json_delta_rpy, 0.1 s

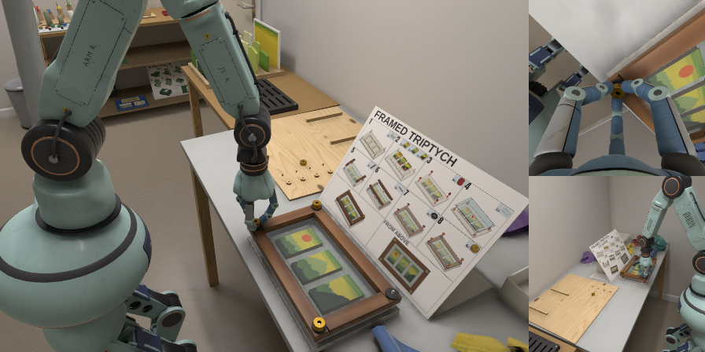R 312 -116 877, -1 0 -100, 36 -93 0, 15, tips 0 -14 146, 14 8 146, -15 9 146. Base. Camera 63 -712 1478, 34 73 -59, 91 -42 -1

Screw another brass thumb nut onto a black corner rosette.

{"arm": {"position": {"x": 0.4, "y": 0.1, "z": -0.8}, "rotation": {"roll": 0.0, "pitch": 0.0, "yaw": -12.2}, "grip": 0.00}}
